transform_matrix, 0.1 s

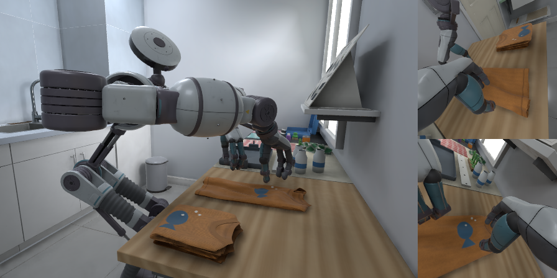R 646 -409 94, 1 2 -100, 82 58 2, 50, tips 21 23 153, 30 93 155, 6 94 155. L 512 -276 93, -1 -1 -100, -37 93 -1, 50, tips 21 -23 153, 30 -94 154, 6 -93 155. Base. Camera 429 -1160 358, 0 98 -19, 100 1 1
right matrix: -0.576 0.818 0.012 0.646 0.818 0.576 0.018 -0.409 0.008 0.020 -1.000 0.094; gripper: 0.050; thumb: 0.021 0.023 0.153; index: 0.030 0.093 0.155; middle: 0.006 0.094 0.155
left matrix: -0.928 -0.372 -0.009 0.512 -0.372 0.928 -0.013 -0.276 0.014 -0.009 -1.000 0.093; gripper: 0.050; thumb: 0.021 -0.023 0.153; index: 0.030 -0.094 0.154; middle: 0.006 -0.093 0.155
base: 0.000 0.000 0.000

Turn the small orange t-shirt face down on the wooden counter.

right matrix: -0.472 0.882 0.009 0.628 0.882 0.471 0.024 -0.414 0.017 0.020 -1.000 0.095; thumb: 0.021 0.023 0.154; middle: 0.006 0.093 0.155
left matrix: -0.876 -0.483 -0.015 0.527 -0.483 0.876 -0.020 -0.279 0.022 -0.010 -1.000 0.094; thumb: 0.021 -0.023 0.154; middle: 0.006 -0.094 0.154
